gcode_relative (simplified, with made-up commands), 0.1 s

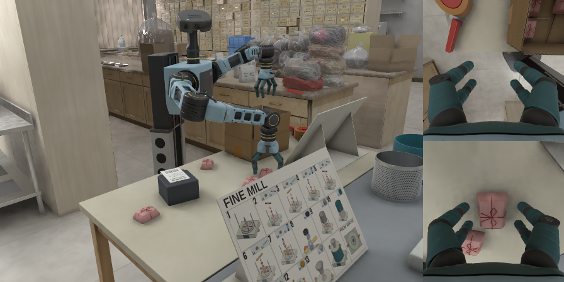R 464 -297 829, -1 0 -100, 99 10 -1, 79, tips 19 -47 131, 19 48 131, -19 47 131, -19 -47 131. L 376 209 1043, 0 0 -100, -53 -85 0, 65, tips 19 41 131, 19 -41 131, -19 -40 131, -19 40 131. Base. Camera 639 -1563 1396, -29 90 -33, 95 30 -3

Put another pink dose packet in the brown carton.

T1 G91 G1 X-0.2 Y0.0 Z-0.9 A0.0 B0.0 C0.0 S78.7
T2 G91 G1 X0.0 Y0.0 Z0.0 A0.0 B0.0 C0.0 S65.5
